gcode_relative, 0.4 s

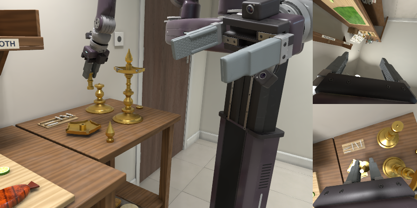R 389 -351 219, 25 -35 -90, -83 -56 -1, 27. L 294 429 376, 94 13 -31, -17 98 -13, 94. Base. Camera 447 713 403, -31 -91 -28, -95 30 5

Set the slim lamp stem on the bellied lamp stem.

T1 G91 G1 X-33.2 Y-90.0 Z18.6 A-0.3 B0.1 C-4.8 S17.4
T2 G91 G1 X-0.2 Y-0.4 Z0.2
